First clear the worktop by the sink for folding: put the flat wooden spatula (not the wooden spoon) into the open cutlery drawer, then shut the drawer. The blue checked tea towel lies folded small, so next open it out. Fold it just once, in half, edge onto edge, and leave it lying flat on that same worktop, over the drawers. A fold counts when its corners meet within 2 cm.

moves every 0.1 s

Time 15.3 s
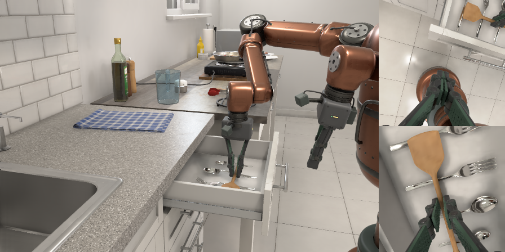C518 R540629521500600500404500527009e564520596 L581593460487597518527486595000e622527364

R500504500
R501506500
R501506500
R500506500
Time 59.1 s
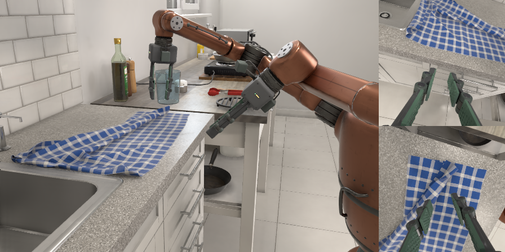C518 R476576579493600501596507528043e561544591 L519576476432571520528500596030e596544380

R532503534498505490500
hold
R506500505
hold
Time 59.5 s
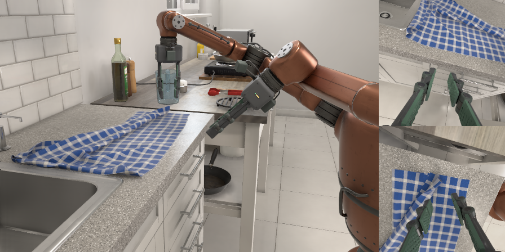C518 R482576586499600499597501524043e564546594 L519576476432571520528500596030e596544380

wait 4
L501499500
hold
hold
R499501501500507500503 L500501512500501500500
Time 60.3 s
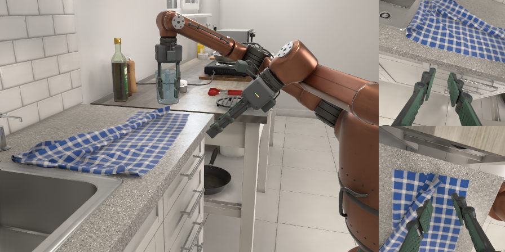C518 R482577586500600499597500524043e564546594 L519575476432571520528500596030e596544380

R498503503500514500500 L499502524500502501500
R496505504500520500500 L499503533500504501500
R496506505500521500500 L498504535501504502500
R496505503500521500500 L498503535501504502500
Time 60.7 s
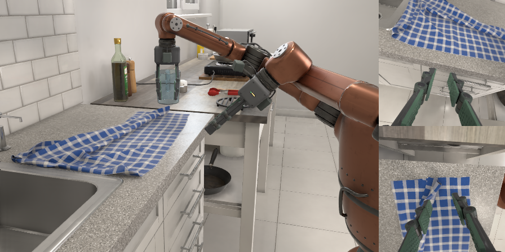C518 R481578587500600500600500502046e564546593 L519577487433570523532500595030e593544387

R497505503500521500500 L499503535501504502500
R497505504500521500500 L499503536501504501500e492499526
R497506505500521500503 L499504536501504501500
R497505504500521500500 L498503535501504502500
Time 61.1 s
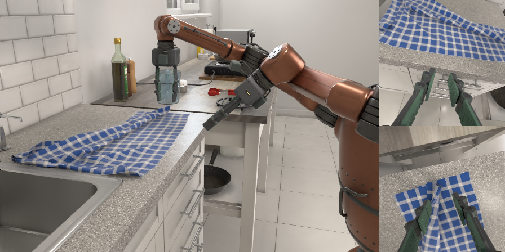C518 R479580589500600500597500476050e563546593 L518578499433569527536499593030e590544396

R497506503500521500500 L498503535501504502500
R497506503500521500500 L498503535500504502500
R497506503500521500500 L499503535500504501500
R497507503500520500500 L499503535501504502500
